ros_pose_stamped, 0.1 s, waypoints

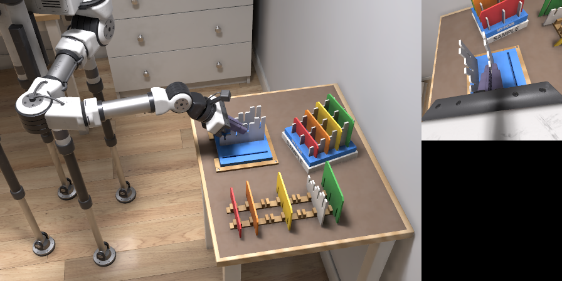R 709 -194 875, 73 23 -65, 30 -95 0, 3. Base. Camera 813 -1211 1881, -13 68 -72, 99 16 -3
pose: {position: {x: 0.7095, y: -0.1939, z: 0.8751}, orientation: {x: -0.897, y: -0.141, z: -0.414, w: 0.064}}
gripper: {position: 0.0030}
base: {forward: 0.0000, left: 0.0000, turn_left: 0.000}

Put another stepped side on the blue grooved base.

pose: {position: {x: 0.7084, y: -0.1939, z: 0.8702}, orientation: {x: -0.895, y: -0.140, z: -0.419, w: 0.065}}
gripper: {position: 0.0000}
base: {forward: 0.0000, left: -0.0001, turn_left: 0.000}
